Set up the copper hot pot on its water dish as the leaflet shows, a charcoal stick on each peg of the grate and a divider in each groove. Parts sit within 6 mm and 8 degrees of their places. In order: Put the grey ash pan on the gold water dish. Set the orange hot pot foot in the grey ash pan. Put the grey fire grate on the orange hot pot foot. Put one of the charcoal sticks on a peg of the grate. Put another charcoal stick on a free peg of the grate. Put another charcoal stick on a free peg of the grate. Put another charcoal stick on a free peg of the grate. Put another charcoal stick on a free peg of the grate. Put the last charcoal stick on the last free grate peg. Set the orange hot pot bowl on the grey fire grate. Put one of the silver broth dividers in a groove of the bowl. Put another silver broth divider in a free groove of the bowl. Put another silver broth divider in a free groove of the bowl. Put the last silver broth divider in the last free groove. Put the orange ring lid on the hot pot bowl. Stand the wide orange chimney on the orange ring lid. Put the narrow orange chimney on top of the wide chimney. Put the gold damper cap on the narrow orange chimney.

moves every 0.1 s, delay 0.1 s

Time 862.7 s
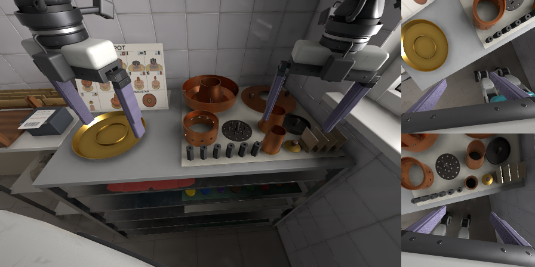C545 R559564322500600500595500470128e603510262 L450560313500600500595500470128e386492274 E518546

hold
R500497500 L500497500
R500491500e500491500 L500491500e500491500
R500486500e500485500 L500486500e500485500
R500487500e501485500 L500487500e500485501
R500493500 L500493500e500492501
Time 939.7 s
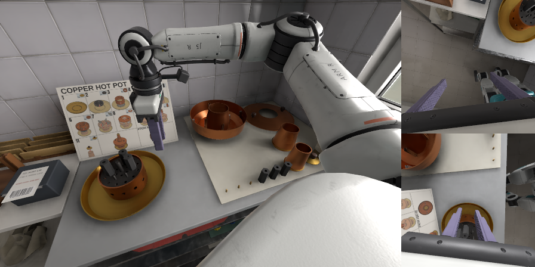C540 R471584336499600501511501401037e544515336 L403562232500600500577500564128e400494157 E460540

R552512496499488499500e551509498
R552511497500488499500e552509494
R552511497500487499500
R553511497499487499500
R552512497499488499500
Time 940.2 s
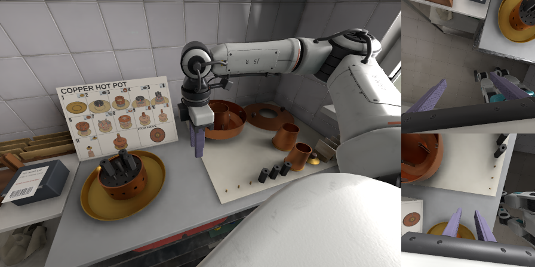C540 R502590334499600501536501407037e578523333 L403562232500600500577500564128e400494157 E460540

R552512497499488499500
R552511496500488499500
R551511497500488499500
R551511497500488499500
R552511497499488499500
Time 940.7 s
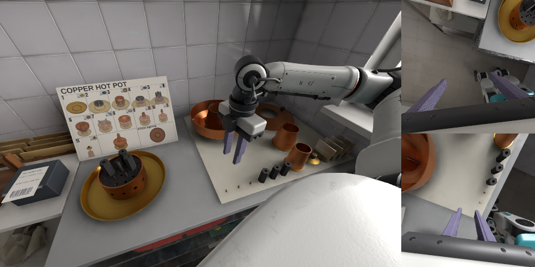C540 R528596333499600500554501416037e600534322 L402562232500600500577500564128e400494157 E460540

R551511497499487499500
R548511497500487499500e528526457
R539511498500489498500e520522465
R529511498500492499500
R520510499500495499500
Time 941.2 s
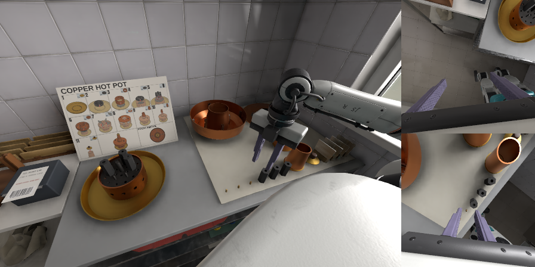C540 R553602331499600500572501431037e619549296 L402562232500600500577500564128e400494157 E460540

R513509500500497499500
R506506500
hold
hold
hold
R500504501
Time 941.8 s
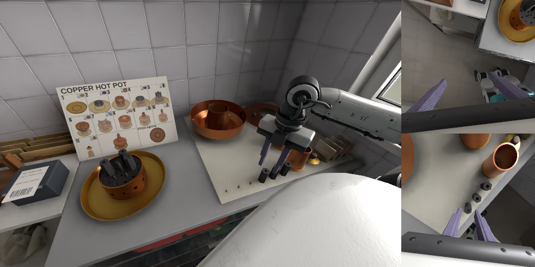C540 R557605331500600500574500433037e620550293 L403562232500600500577500564128e400494157 E460540

R499510501500500499500
R499515501
R500518500
R500516500
R500511500
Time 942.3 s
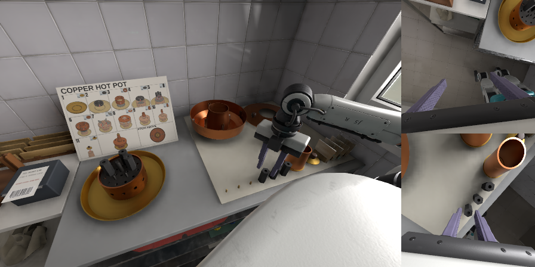C540 R556612331501600500574499433037e620549293 L403562232500600500577500564128e400494157 E460540

hold
R500501500
hold
R500500500500499500463
hold
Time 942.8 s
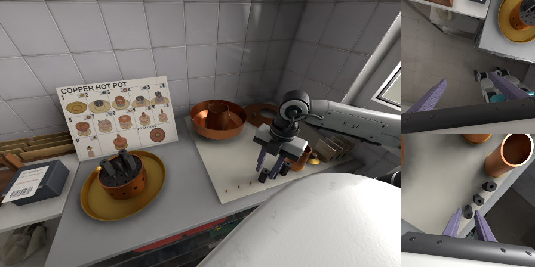C540 R556614331501600500575499434037e620549293 L403562232500600500577500564128e400494157 E460540

R500500500500500500500
hold
hold
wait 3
R500493500e499505500
R499487500
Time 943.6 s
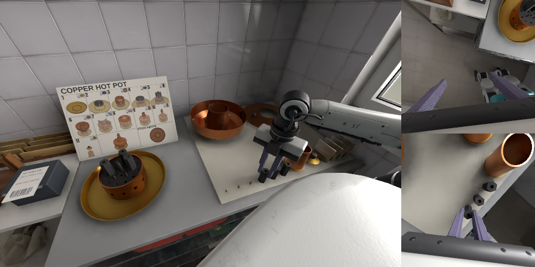C540 R556614331501600500575499433023e620550293 L403562232500600500577500564128e400494157 E460540

R494484500
R489484499
R480486499500501500500
R472489498500504500500
R463490497500509500500
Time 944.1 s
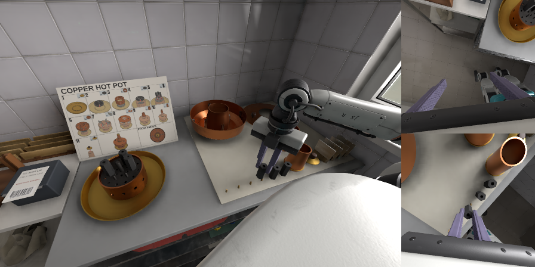C540 R550606331501600500574499432023e616546302 L402562232500600500577500564128e400494157 E460540

R456489497500513500500
R451489496500515501500
R448489496500515501500
R447489496500514501500
R446489496500512501500e452472533
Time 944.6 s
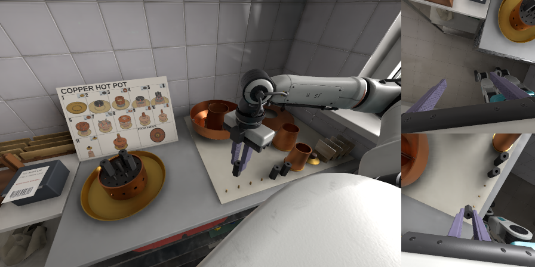C540 R528601329501600500557499418023e601535321 L402562232500600500577500564128e400494157 E460540

R446490496500512501500
R447489496500512501500
R447489496500511501500
R446489497500510501500
R446490497500512501500e448482507
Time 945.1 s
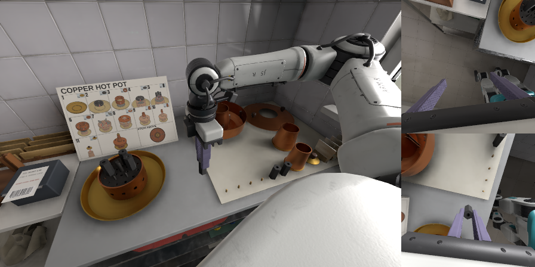C540 R499595326502600500537499407023e572522335 L403562232500600500577500564128e400494157 E460540

R447490496500514501500
R447489496501514501500
R447490496501514501500
R447490496500514501500
R447489497500513501500
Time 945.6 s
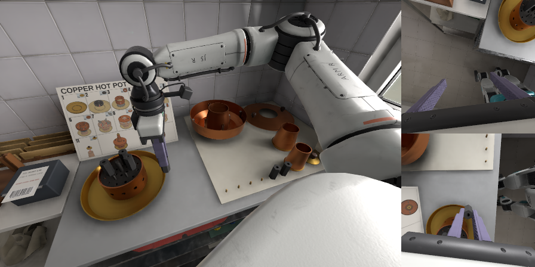C540 R467588324502600499510499401023e537514335 L403562232500600500577500564128e400494157 E460540

R447489497501513501500
R447490497501513502500
R450490497501512501500
R455491498500511501500
R467493498500508501500
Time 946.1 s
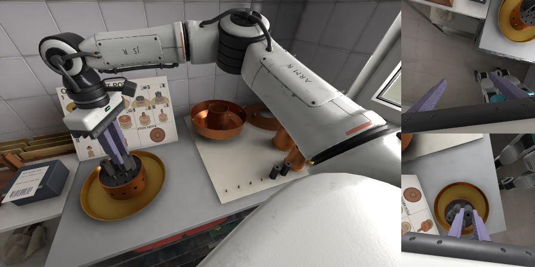C540 R441583322501600499489499401023e515513327 L403562232500600500577500564128e400494157 E460540

R480496500501505501500
R491498502
hold
R500499501
hold
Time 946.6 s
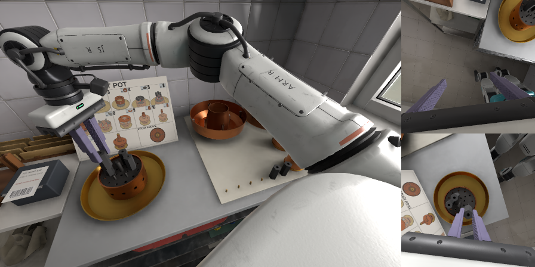C540 R431581321500600499480499402023e506514322 L403562232500600500577500564128e400494157 E460540

hold
R500500500
R500503500
R500509500
R500517499500499500500
R500524499e500508503
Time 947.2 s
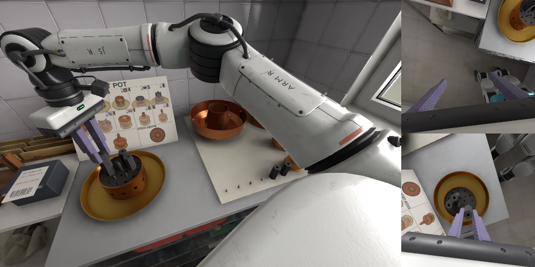C540 R431583321500600499480500402023e505515322 L402562232500600500577500564128e400494157 E460540

R501524500e500508503
R500518500e500506502
R500514500
R500513500
R500511500
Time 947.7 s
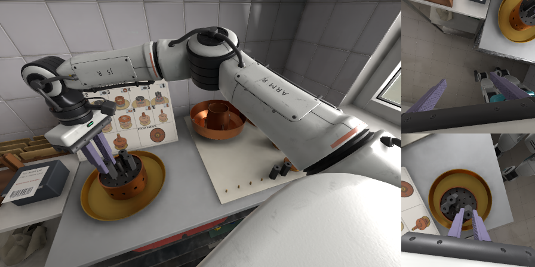C540 R431595321500600499481499402023e505520323 L402562232500600500577500564128e400494157 E460540

R500509500
R500506500
R500503500
hold
hold
R500501500500500500510
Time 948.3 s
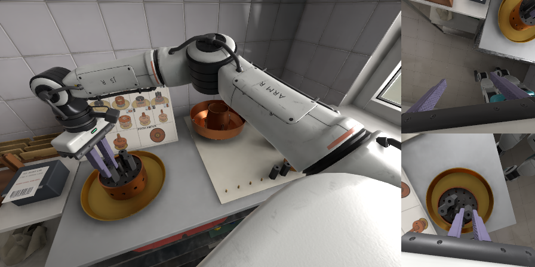C540 R431598321500600500481500402023e505521324 L402562232500600500577500564128e400494157 E460540

R500501500500500500508
hold
hold
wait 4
R500493500
R500484500
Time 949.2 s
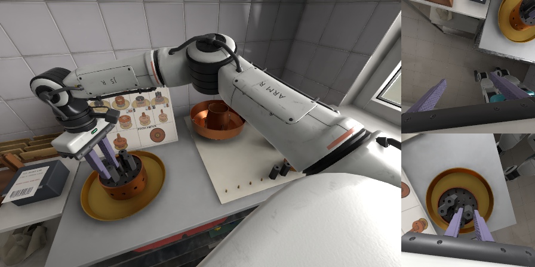C540 R431598321500600499481500402031e505521324 L403562232500600500577500564128e400494157 E460540

R504473500
R509467501500500500506
R516471502500498500500
R524481503500495500500
R536492504500491500500
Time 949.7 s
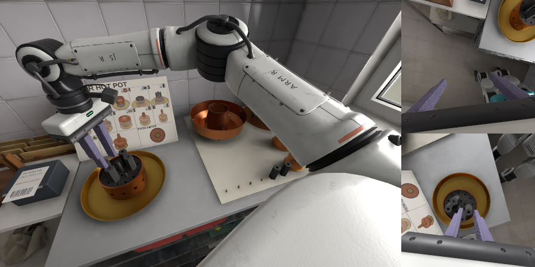C540 R436584322500600500483500401037e513513326 L403562232500600500577500564128e400494157 E460540

R546499505500489500500
R552505505499488499500
R554508505499488499500
R554510505500488499500e551503512
R554511505500488499500e551504508
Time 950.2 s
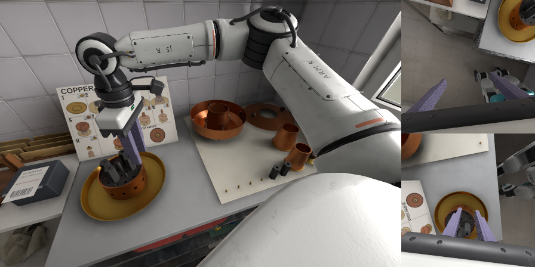C540 R462585324499600500504500400037e539513335 L403562232500600500577500564128e400494157 E460540

R554511505500489499500e551508505
R554511506499489499500e552512502
R554510506499489499500e553513498
R554510506500490499500e553515494
R554510505500489499500e554516489
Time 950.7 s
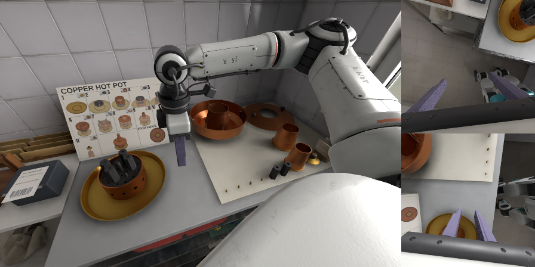C540 R491590327499600500525500403037e569519335 L403562232500600500577500564128e400494157 E460540

R554510505500489499500
R554510505500488499500
R554510506500487499500
R554510506500487498500
R554510505500487498500
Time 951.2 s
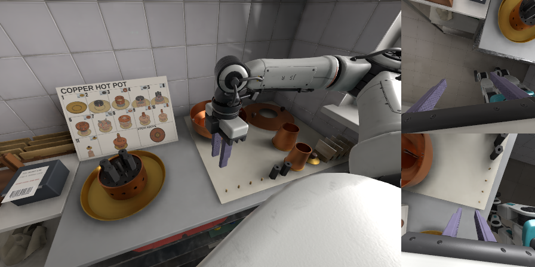C540 R520596330499600500546501411037e598533323 L402562232500600500577500564128e400494157 E460540

R554510505500488499500
R555510506500488499500
R555510506500488499500
R554510506500488498500e525528455
R551509505500489498500e519520458
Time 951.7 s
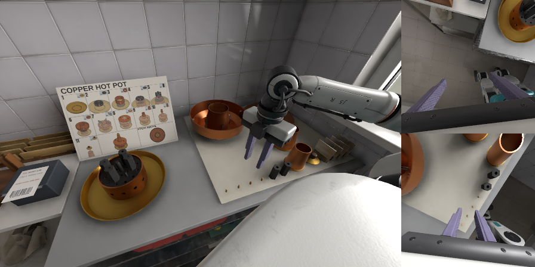C540 R546601332499600500564501423037e615545303 L402562232500600500577500564128e400494157 E460540

R546509505500490499500e515504463
R535506504500493499500e511494473
R522503503500496499500
R510501502500498499500
hold
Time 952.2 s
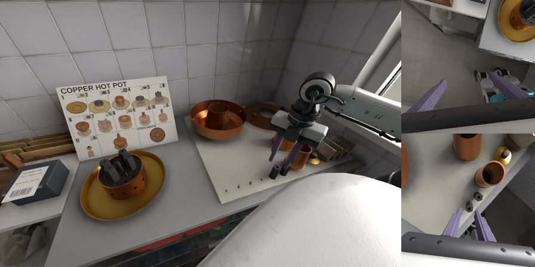C540 R568604335499600500576500435037e623549285 L402562232500600500577500564128e400494157 E460540

hold
hold
R500505500500501500500
R499511501
R499517501500501499500
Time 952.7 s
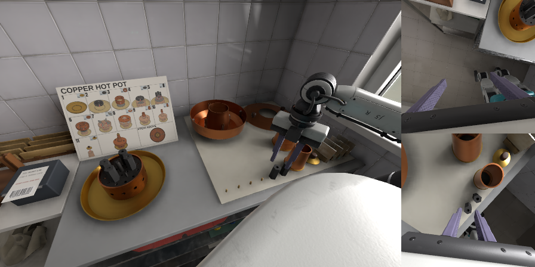C540 R568605335500600500575500434037e623549285 L403562232500600500577500564128e400494157 E460540

R500520500
R500517500501501500500
R500511500
R500505500
hold
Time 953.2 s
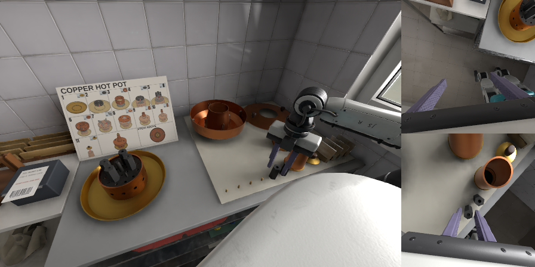C540 R568614335501600500574500433037e623548285 L402562232500600500577500564128e400494157 E460540

hold
R500500500500500500463
hold
hold
hold
hold
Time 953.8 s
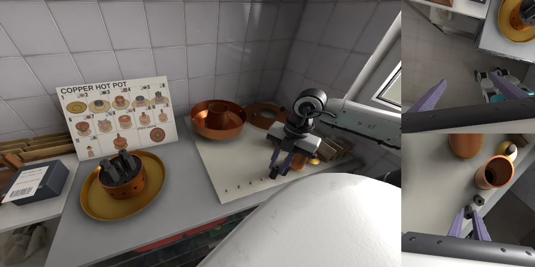C540 R568614335500600500574500433023e623548285 L403562232500600500577500564128e400494157 E460540

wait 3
R500493500
R499485500e499505501
R493476500
R484470500
R470471500
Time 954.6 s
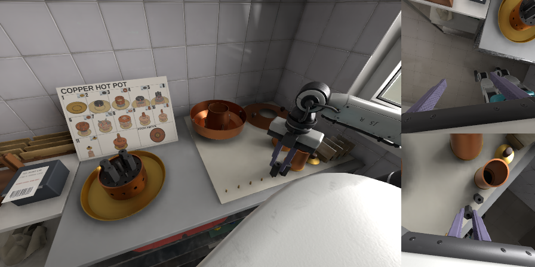C540 R566607335500600501574500433023e622549288 L402562232500600500577500564128e400494157 E460540

R458476500
R451481500
R448484500
R447488500
R447490501
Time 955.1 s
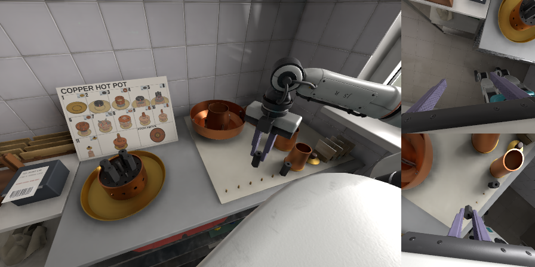C540 R544596335501600500574499433023e613541308 L403562232500600500577500564128e400494157 E460540

R446490501500499501500
R447491500
R447491500e454480530
R447491501e453479525
R447490501e451482521
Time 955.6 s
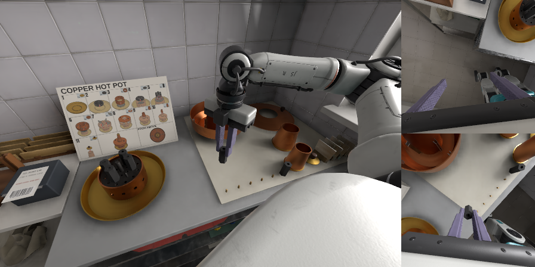C540 R516591335501600500575499434023e589530329 L403562232500600500577500564128e400494157 E460540

R447491500e451485517
R447491500e449487513
R447492500e449489509
R447491500e450490505
R447491501e450491501
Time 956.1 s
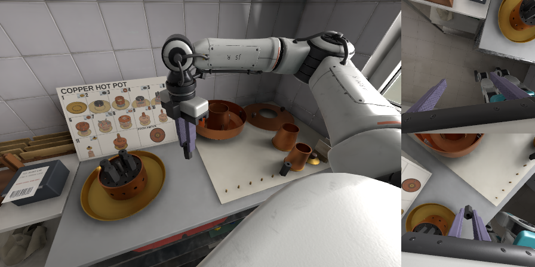C540 R484585335501600500575499434023e555521338 L403562232500600500577500564128e400494157 E460540

R447491501e450492497
R447491501
R447491501500499501500
R447492501
R447493501
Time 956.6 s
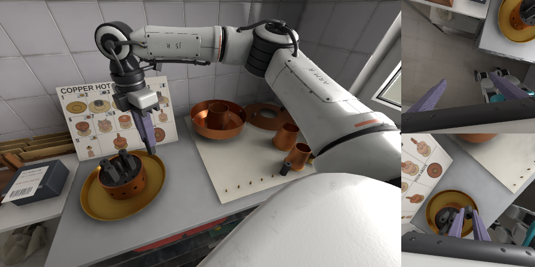C540 R455580335501600499575498434023e526518333 L403562232500600500577500564128e400494157 E460540

R447495501
R450499502
R455502502
R469506502
R484509502
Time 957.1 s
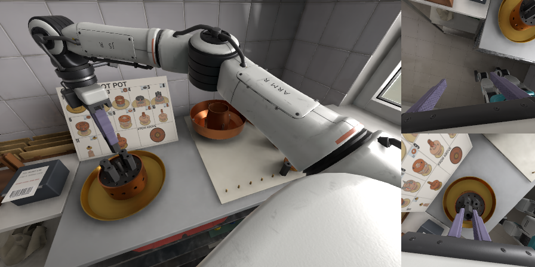C540 R428579335501600499575498434023e499521319 L403562232500600500577500564128e401494157 E460540

R495506503
hold
hold
hold
R500506500501500500500
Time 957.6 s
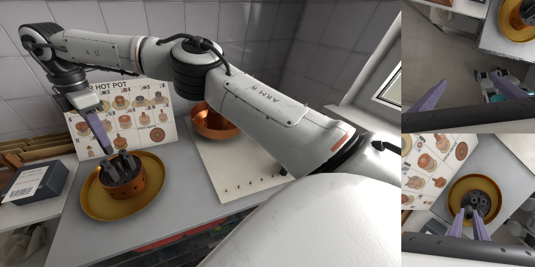C540 R426581335500600500575500434023e498522318 L403562232500600500577500564128e400494157 E460540

R500513501501501501500
R500521501
R500525501
R500523500
R500517499
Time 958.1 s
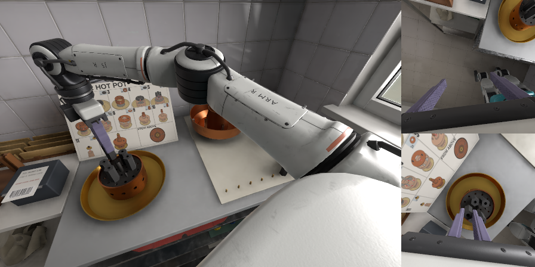C540 R426591336500600501575501434023e500526321 L403562232500600500577500564128e400494157 E460540

R500513500
R500512500
R500510500
R500508500501500500500
hold
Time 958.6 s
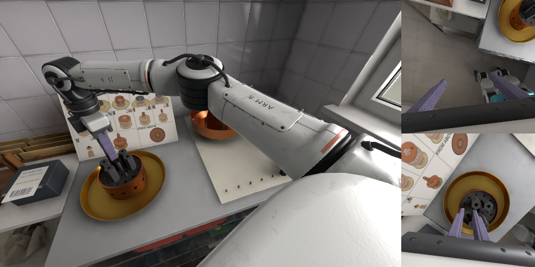C540 R426597336500600501575501434023e500529322 L403562232500600500577500564128e400494157 E460540

hold
R500501500
hold
R500501500500500500510
R500501500500500500508
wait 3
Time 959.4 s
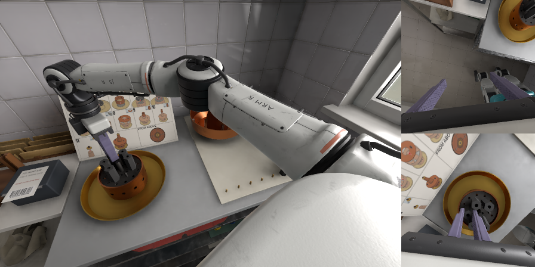C540 R426598336500600501575501434032e500529322 L402562232500600500577500564128e400494157 E460540

hold
hold
hold
R500493500
R501484500
R503471500
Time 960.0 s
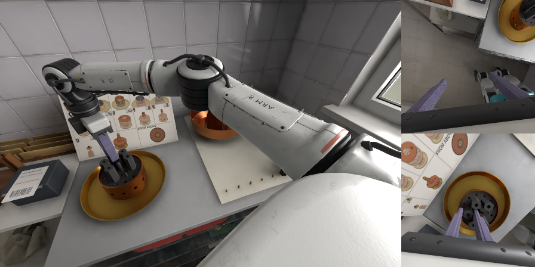C540 R426595336500600501575501434031e500528321 L403562232500600500577500564128e400494157 E460540

R507462500500500500506
R520463500
R534471501
R546486502e547486525
R553499501e553492525
